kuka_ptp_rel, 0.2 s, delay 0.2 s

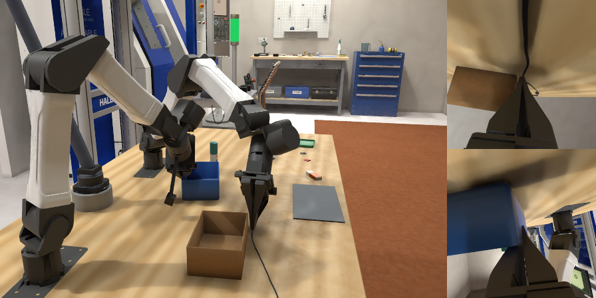R joints 59 10 124 0 58 -27, 217 98 51, -13 80 -59, -99 -17 -1, 3. L joints 38 41 79 31 52 -48, 423 -80 19, -7 -72 -69, 100 -10 -1, 1. Camera 476 -833 422, -15 95 -29, 99 16 0

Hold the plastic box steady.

R: GRIP(0.4)
L: PTP_REL {A1 0.82, A2 -4.02, A3 -2.48, A4 3.20, A5 3.05, A6 4.68}
L: GRIP(0.0)
